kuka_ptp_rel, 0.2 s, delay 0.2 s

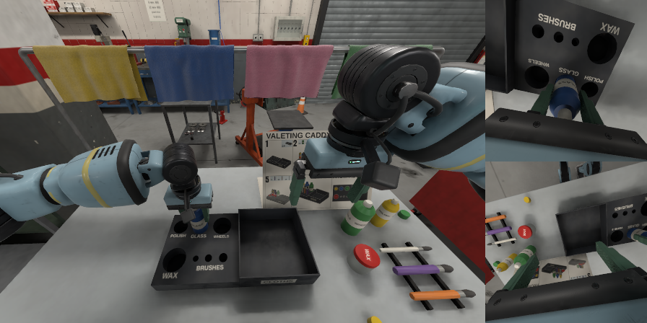R joints 114 40 -61 120 -76 115 -97, 395 -176 1085, 0 0 -100, 0 100 0, 110. L joints 111 32 -90 105 85 -88 73, 479 117 907, 1 0 -100, 0 100 0, 47. Torso joints 415. Base. Camera 196 -5 1335, 79 -4 -62, -5 -100 0

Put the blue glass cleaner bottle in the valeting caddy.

L: PTP_REL {A1 -0.20, A2 0.00, A3 -0.10, A4 -0.03, A5 -0.21, A6 0.16, A7 -0.01}
L: GRIP(42.6)
